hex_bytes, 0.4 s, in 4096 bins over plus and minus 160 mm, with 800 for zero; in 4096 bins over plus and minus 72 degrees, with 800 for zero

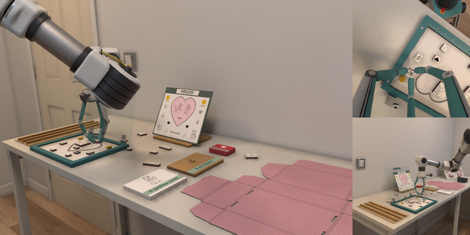R -301 338 1121, 0 100 -1, -78 0 63, 18, tips 0 -15 199, 13 7 200, -14 8 199. Base. Camera 394, -1 23 97, 100 4 0

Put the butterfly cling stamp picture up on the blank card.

7F87FC840801802813FBA80080080080B81180080A8107F5800800800
